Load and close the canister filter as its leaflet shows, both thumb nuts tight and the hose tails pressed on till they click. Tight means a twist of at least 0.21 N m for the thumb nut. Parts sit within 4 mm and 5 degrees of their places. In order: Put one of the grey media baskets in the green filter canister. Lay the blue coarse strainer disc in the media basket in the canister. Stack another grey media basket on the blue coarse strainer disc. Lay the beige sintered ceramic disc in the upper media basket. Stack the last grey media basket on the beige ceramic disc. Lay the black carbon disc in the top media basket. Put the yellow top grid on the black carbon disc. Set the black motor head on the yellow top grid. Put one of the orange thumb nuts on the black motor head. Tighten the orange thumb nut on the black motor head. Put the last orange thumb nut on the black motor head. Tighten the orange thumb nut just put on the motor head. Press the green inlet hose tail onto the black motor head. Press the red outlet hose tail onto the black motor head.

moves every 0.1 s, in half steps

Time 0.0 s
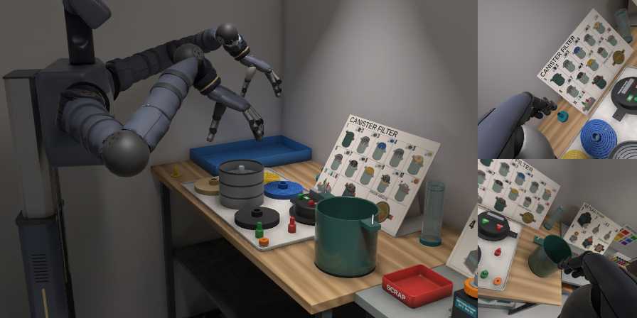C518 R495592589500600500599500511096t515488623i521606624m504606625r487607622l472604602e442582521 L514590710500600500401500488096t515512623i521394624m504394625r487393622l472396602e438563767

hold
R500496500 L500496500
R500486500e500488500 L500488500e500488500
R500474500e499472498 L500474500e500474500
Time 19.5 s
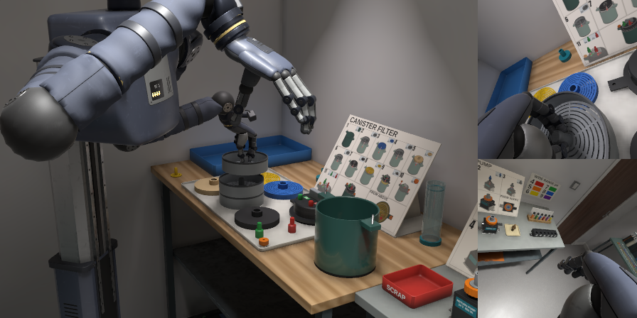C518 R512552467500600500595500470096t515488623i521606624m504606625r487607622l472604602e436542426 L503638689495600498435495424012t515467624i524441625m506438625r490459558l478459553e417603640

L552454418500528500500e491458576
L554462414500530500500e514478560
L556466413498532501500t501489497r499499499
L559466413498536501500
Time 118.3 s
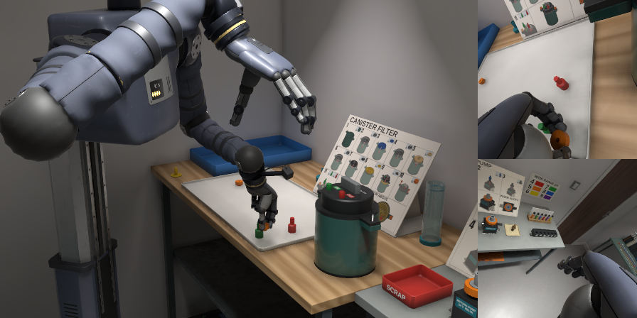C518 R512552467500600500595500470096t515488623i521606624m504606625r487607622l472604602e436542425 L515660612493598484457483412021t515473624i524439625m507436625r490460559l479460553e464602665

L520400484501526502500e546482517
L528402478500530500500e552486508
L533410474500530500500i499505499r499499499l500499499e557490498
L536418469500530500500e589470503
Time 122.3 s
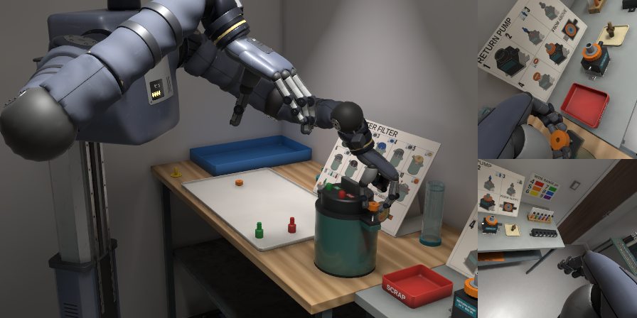C518 R512552467500600500595500470096t515488623i521606624m504606625r487607622l472604602e436542426 L578628562485599500401485506021t515473624i524439625m507436625r490458556l478458551e525582636

L500510500
L500510500
L500512500
L500512500
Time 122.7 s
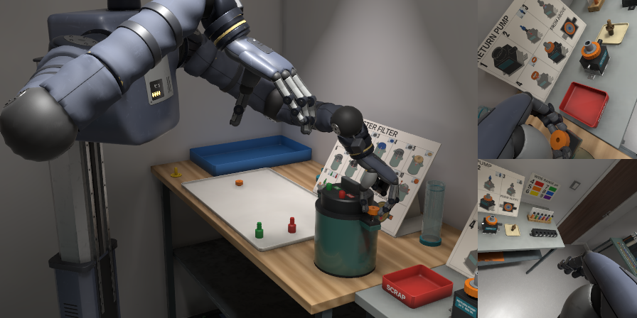C518 R512552467500600500595500470096t515488623i521606624m504606625r487607622l472604602e436542426 L578630562485599500401485507021t515473624i524439625m507436625r490458556l478458551e524583636

L500510500
L500510500
L500510500
L498510501
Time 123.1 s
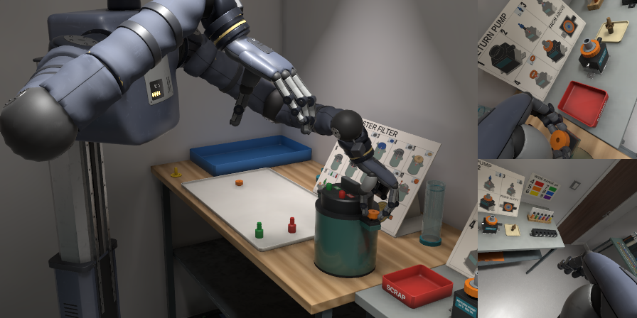C518 R512552467500600500595500470096t515488623i521606624m504606625r487607622l472604602e436542426 L578633562484599500401484507021t515473624i524439625m507436625r490458556l478458551e524584636

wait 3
Lt500493499i500503499m500503499
Lt500498500i500501500m500501500
L500502500t500501500i500499500m500499500
Lt500502500i500497500m500498500
Lt500503500i500496500m500496500
Lt500504500i500496500m500496500
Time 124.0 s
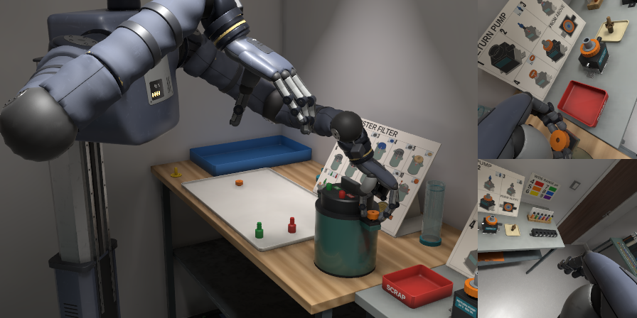C518 R512552467500600500595500470096t515488623i521606624m504606625r487607622l472604602e436542425 L578633562485599500401485506026t515476625i524437625m507434625r490458556l478458551e523584636

Lt500502500i500495500m500496500r500501501l500501501
Lt500499500i500495500r500503503
Lt500499500i500496500r500501506l501502505
Lt500499500r500501505l501501504
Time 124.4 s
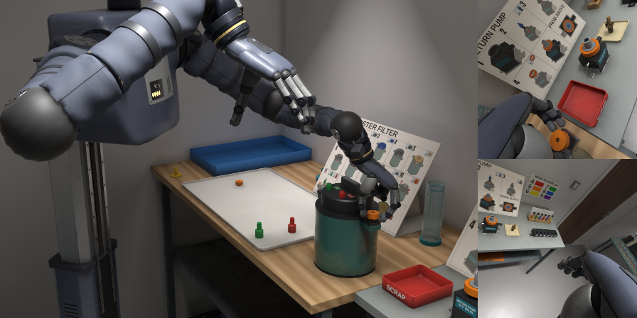C518 R512552467500600500595500470096t515488623i521606624m504606625r487607622l472604602e436542426 L578633562485599500401485506032t515477625i524431625m507430625r490460559l478460553e523584636

L500500500500500497500
L498500501499500493500r500500502l500500502
L495500504500500490500r500500502
L495500504500500484500r500500502l500500502
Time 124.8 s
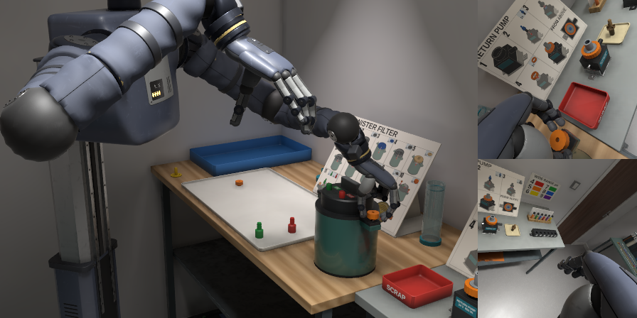C518 R512552467500600500595500470096t515488623i521606624m504606625r487607622l472604602e436542426 L578633562489599500401489506032t515477625i524430625m507430625r490460563l478461557e522585637

L495498504501500482500r500500502
L495500504499500486500r500500502l500500502
L498500501498500491500
hold
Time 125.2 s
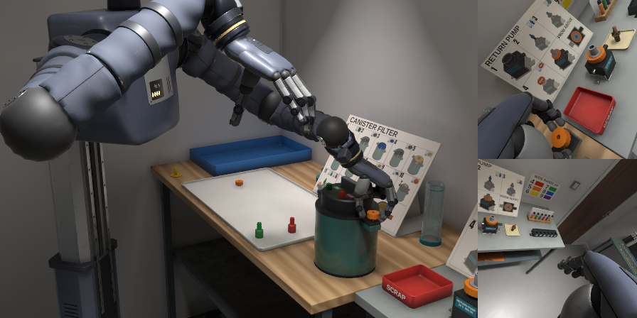C518 R512552467500600500595500470096t515488623i521606624m504606625r487607622l472604602e436542426 L578633563500600500400500507032t515477625i524430625m507430625r490460566l478461559e521586639

L500500500l501500501
hold
hold
L498498501500488500500
L498498501500474500500
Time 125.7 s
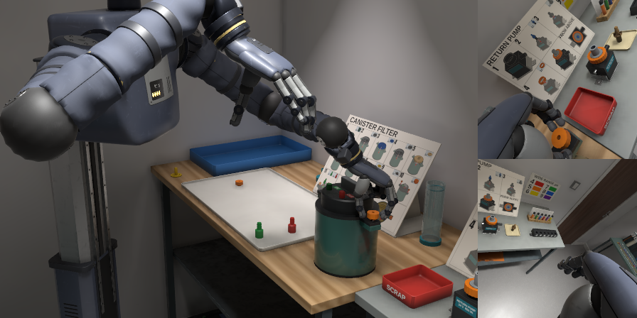C518 R512552467500600500595500470096t515488623i521606624m504606625r487607622l472604602e436542426 L578633563500600500400500503032t515477625i524430625m507430625r490460566l479461560e520587639

L499498498500456500500
L499500498502440499500t500495500i500504500m500504500
L499500498502436499500t500494500i500510500m500510500e505514438
L500500500500442500500i500505500m500504500
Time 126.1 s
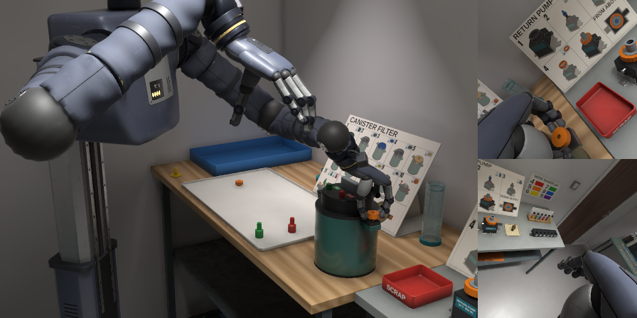C518 R512552467500600500595500470096t515488623i521606624m504606625r487607622l472604602e436542426 L577633563500600500407500464024t515473625i524434626m507434625r490460566l479461560e521590628

L500498500500460500500i500501500m499500500
L500500500501476502500t502492498i499502499m499502499r500500499l500500499
L500500500500488500500t502487496i499506498m499507497r500500497l500500497
L501498502500498500500t502483495i498508498m500509497
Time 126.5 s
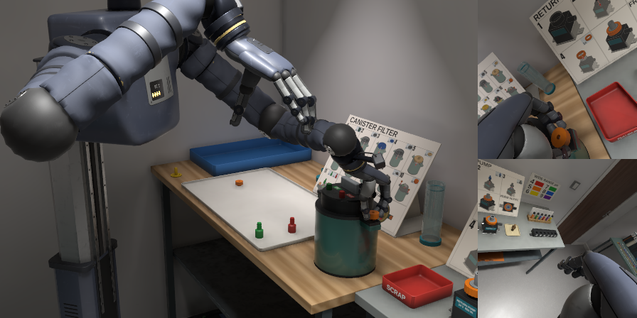C518 R512552467500600500595500470096t515488623i521606624m504606625r487607622l472604602e436542426 L577633563500600500417500444021t515471624i524436625m506435625r490460565l479461558e521591622

L501498502500508500500r500500497l501500497
L501498502502520499500t502484495i499509497m500508497r500500497
L501498502500544500500r500500497l501499498
L500498500500568500500i499508498r500500497l500500498
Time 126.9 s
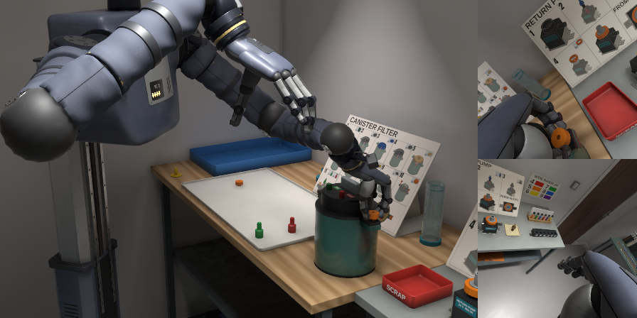C518 R512552466500600500595500470096t515488623i521606624m504606625r487607622l472604602e436542426 L578633563500600501409500460020t515472624i524437625m506436625r490460561l479460555e521591626

L498498501500588500500e501472586
L500498500498600501500t502483495r500499497l500500498
L500500500498602501500
L500498500498602501500
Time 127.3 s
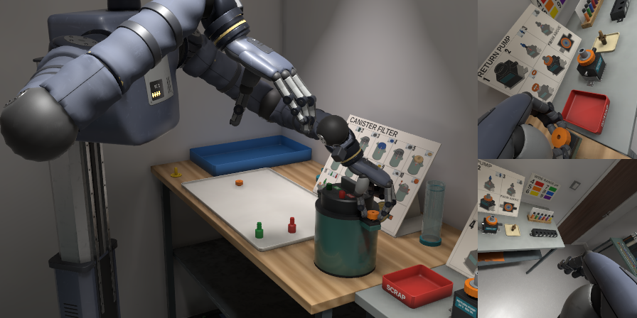C518 R512552467500600500595500470096t515488623i521606624m504606625r487607622l472604602e436542426 L578633563500600501404499528020t516471624i524436625m506436625r490459558l479460553e521584644

L500498500498596501500t500483495r499499499l500499499e511448550
L500500500498588501500e519444531
L498500501498582501500
L500498500498578501500r500499499l500499499
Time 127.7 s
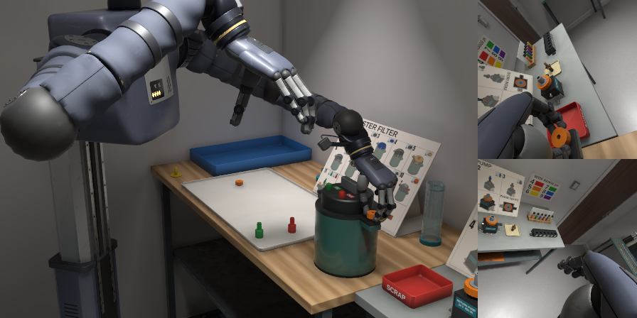C518 R512552467500600500595500470096t515488623i521606624m504606625r487607622l472604602e436542425 L577633563500600501443499582020t515471624i524436626m506436625r490459557l478459552e524573651

L500498500498576501500
L500498500498578501500
L500498500498582501500
L500498500500586500500
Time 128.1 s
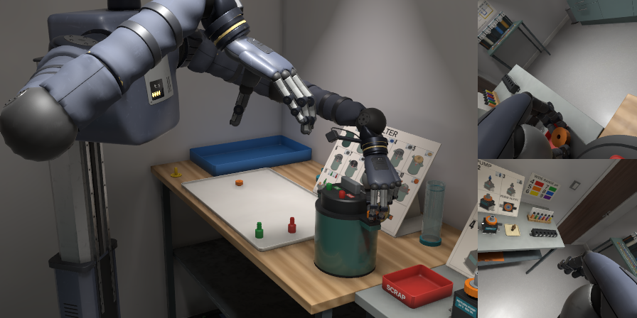C518 R512552467500600500595500470096t515488623i521606624m504606625r487607622l472604602e436542426 L578633563500600501498499600020t515471624i524436626m506436625r490458556l478458551e528572644

L500498500500594500500
L500498500500598500500
L499498498500590500500
L499498498500574500500
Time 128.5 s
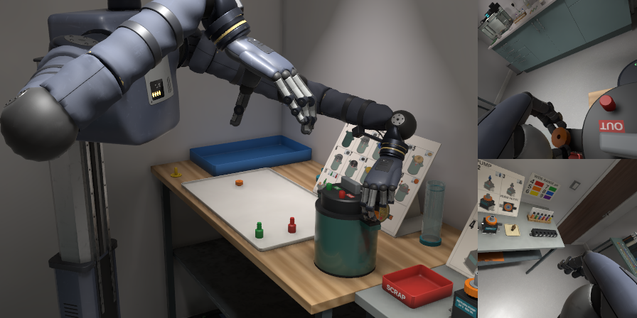C518 R512552467500600500595500470096t515488623i521606624m504606625r487607622l472604602e436542425 L578633563500600500562500578020t515471624i524436626m506436625r490458556l478458551e534570625

L499498498500554500500
L497498500502534499500t500490497i499505498m500505498r500499500
L498498501502516499500t500498500i500501500m500501500r500499500
L500498500502506499500t500501500i500499500m500499500r500501500
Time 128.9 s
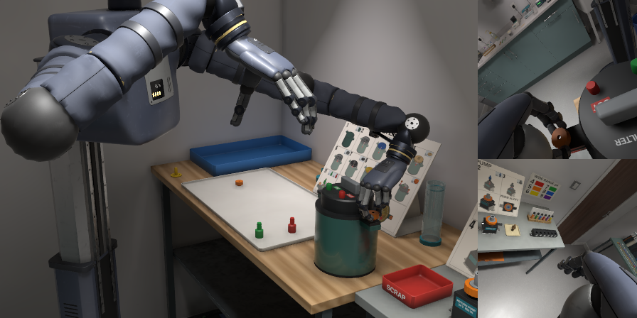C518 R512552467500600500596500470096t515488623i521606624m504606625r487607622l472604602e436542426 L578633563500600500581500558021t515472624i524436625m506436625r490457556l478458551e536568614

Lt500502500i500497500m500497500r500501500
Lt500503500i500496500m500496500
Lt500504500i500494500m500495500r500500501l500501501
Lt500503500i500496500m500497500r500502503
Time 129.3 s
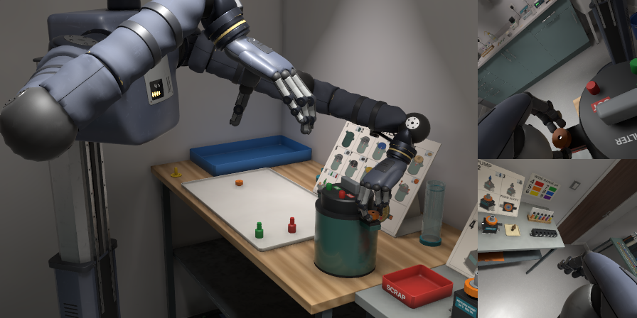C518 R512552467500600500595500470096t515488623i521606624m504606625r487607622l472604602e436542425 L578633563500600500582500558029t515476624i524431626m506431625r490458556l478458551e536567613

Lt500501500r500501506l501502505
L498500501500496500500l501501503
L500502503499482498500r500500503l501502504
L502504506497462500500r500500502l501501503e495510558
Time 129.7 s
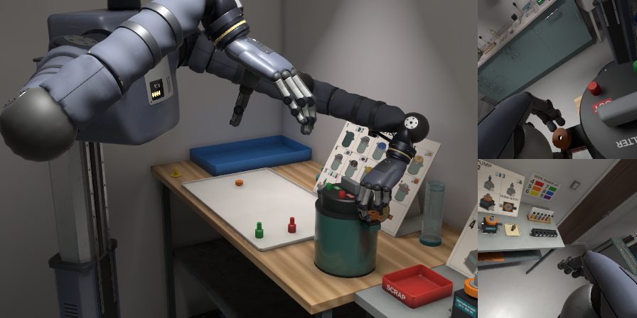C518 R512552466500600500595500470096t515488623i521606624m504606625r487607622l472604602e436542426 L578633563500600500578499562032t515477624i524429626m506430625r490460562l479461556e535568616

L502504506498436501500r500500502
L500502503500416500500r500500502l500500502
L500500503500404500500r500500502
L498498501499404498500r500500502l500500501e468506599
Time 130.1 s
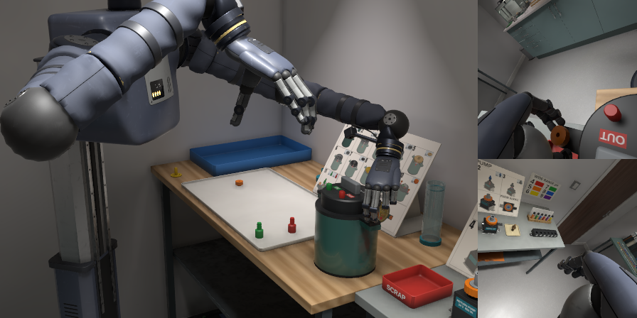C518 R512552467500600500595500470096t515488623i521606624m504606625r487607622l472604602e436542425 L578634564500600501531499595032t515477624i524429626m506430625r490460565l479461559e531572636

L499498498499410498500
L499500498497416500500
L499500498498418501500e476506544
L499500498498420501500e469534525
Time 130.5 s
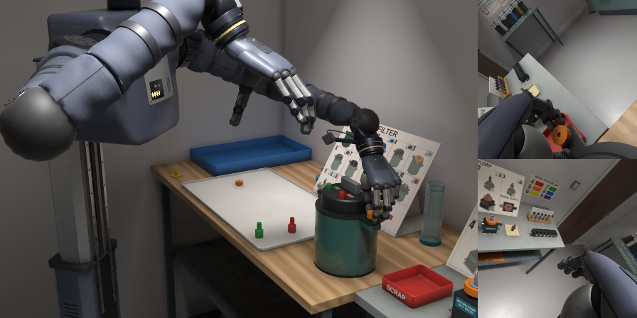C518 R512552467500600500595500470096t515488623i521606624m504606625r487607622l472604602e436542425 L578633564500600500468500595032t515477624i524429626m506430625r490460566l479461559e525572649

L499500498500418500500e457566503
L500500500500412500500e454580483
L501500502500406500500
L501500502500402500500
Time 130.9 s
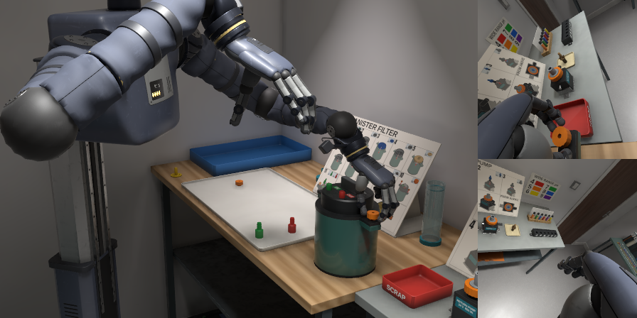C518 R512552467500600500595500470096t515488623i521606624m504606625r487607622l472604602e436542425 L578633563500600499417500556032t515476624i524429626m506430625r490460566l479461559e517586647

L502500499502400499500
L502502499503400500500
L500502500501404502500t500495500i500506500m500506500
L498502501501412502500m500510500
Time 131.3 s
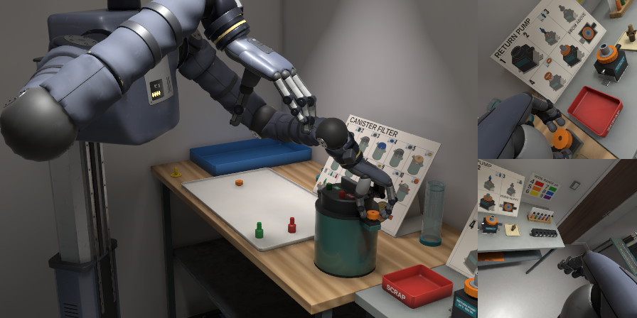C518 R512552467500600500595500470096t515488623i521606624m504606625r487607622l472604602e436542426 L578633563501600499401500487030t515476624i524431626m506431625r490460566l479461559e515595632

L498502501503428500500t501500500i499506500m500505500
L500502500503452500500t501501500i499506500m500504500
L500502500502472503500t502494499i499502499m500501499
L500500500501486502500t502487497i500503498m500503498r500500497l500499498
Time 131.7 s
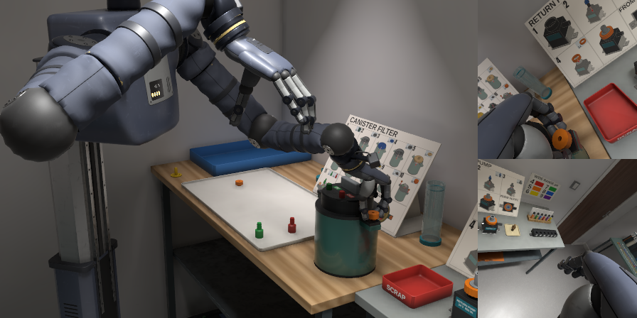C518 R512552466500600500595500470096t515488623i521606624m504606625r487607622l472604602e436542426 L578633564501600499414500450023t514476625i523437626m506438625r490460566l479461559e514598620

L500500500501500502500t502484496i500503498m500504498l501500497e506494501
L500500500501512502500i499505499m500505498r500500497l501499497
L501500502500528500500t503485497i499506499m500506498r500500497l501499498
L501500502500552500500t503484496i499507498m500507497r500500497l500500498
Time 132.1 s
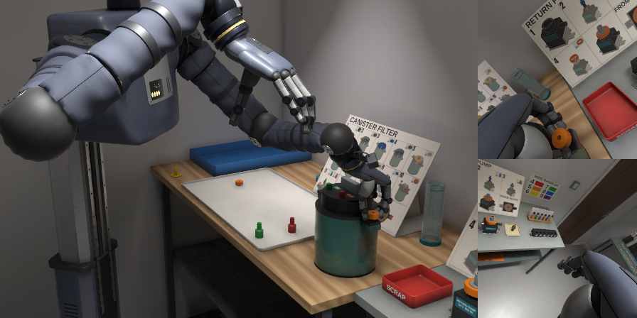C518 R512552466500600500595500470096t515488623i521606624m504606625r487607622l472604602e436542426 L578633563500600500410500457021t515473624i523437625m506438625r490460562l479460556e515597623

L501500502500574500500t502483495r500500497l500500498
L501500502500590500500t501483495r500500497l500500498e504472586
L500500500500600500500i499507498l500499498
L500500500500604500500r500499498l500499498
